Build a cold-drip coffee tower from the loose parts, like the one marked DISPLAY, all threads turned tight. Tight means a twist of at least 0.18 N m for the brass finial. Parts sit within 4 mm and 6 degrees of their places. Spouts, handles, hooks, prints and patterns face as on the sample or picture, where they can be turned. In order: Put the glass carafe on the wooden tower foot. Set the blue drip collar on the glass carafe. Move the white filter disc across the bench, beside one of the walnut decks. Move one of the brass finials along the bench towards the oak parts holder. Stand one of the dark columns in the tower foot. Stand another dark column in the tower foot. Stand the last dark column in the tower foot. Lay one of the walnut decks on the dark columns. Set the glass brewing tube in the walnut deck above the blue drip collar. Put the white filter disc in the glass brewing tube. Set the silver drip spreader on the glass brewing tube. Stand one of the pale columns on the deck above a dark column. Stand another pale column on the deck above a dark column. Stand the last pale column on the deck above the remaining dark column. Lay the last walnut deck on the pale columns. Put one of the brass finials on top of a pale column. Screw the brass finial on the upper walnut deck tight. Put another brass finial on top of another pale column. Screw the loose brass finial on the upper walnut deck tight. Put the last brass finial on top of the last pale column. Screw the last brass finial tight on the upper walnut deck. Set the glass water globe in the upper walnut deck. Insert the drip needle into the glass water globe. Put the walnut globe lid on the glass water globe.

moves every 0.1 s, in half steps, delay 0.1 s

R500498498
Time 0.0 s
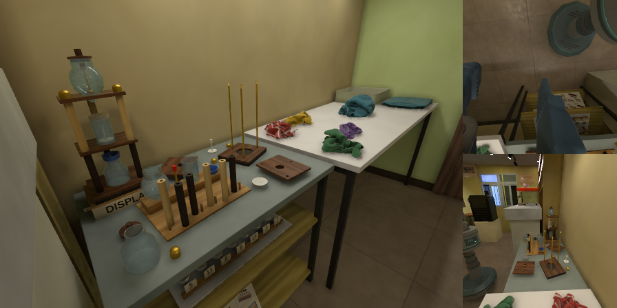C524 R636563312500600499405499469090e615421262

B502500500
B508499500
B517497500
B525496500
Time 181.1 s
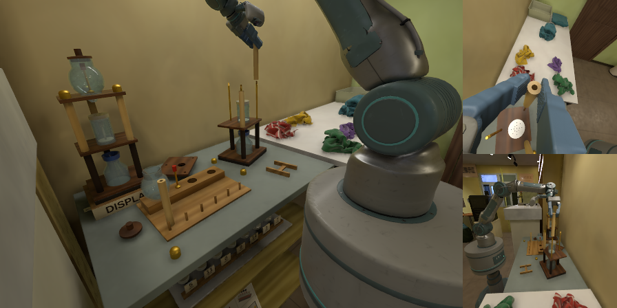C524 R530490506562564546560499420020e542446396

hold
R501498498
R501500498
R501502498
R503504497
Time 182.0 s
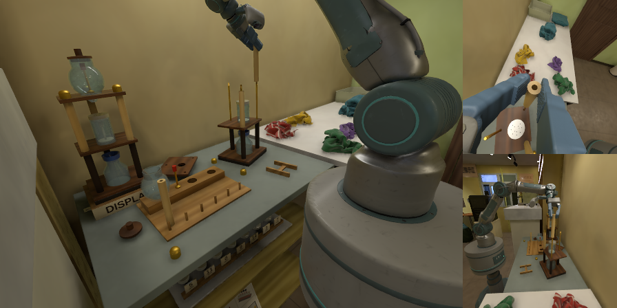C524 R530493505562564546560499420020e542447396

R501506498
R501506498
R501506498
R501508498
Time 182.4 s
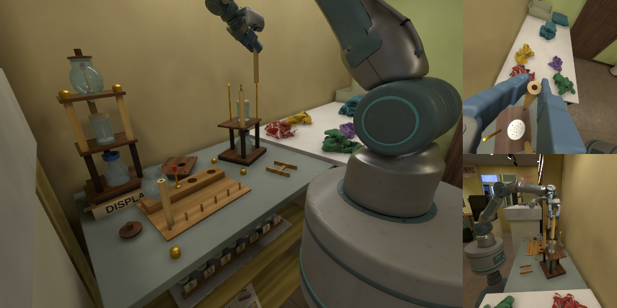C524 R530494506562564546560499420020e542447396

R501508498
R501506498
R502510500
R502510500
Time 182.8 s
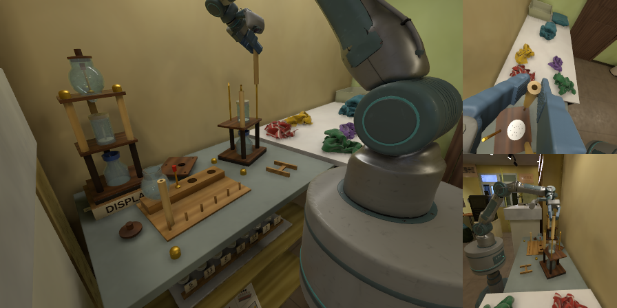C524 R530495505562564546560500420020e542447396

R502498500
hold
hold
hold
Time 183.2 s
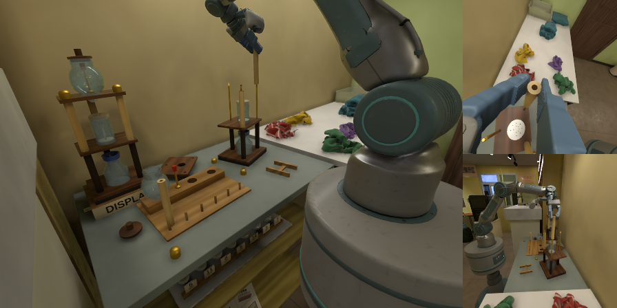C524 R530495506562564545560499420020e542447397

hold
hold
hold
R503500495
R505500495
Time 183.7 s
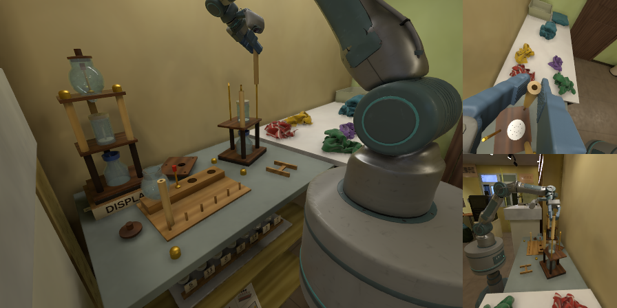C524 R530495506562564546560499420020e542447396

R506500499
R504500501
R502500501498500500500
R500500502
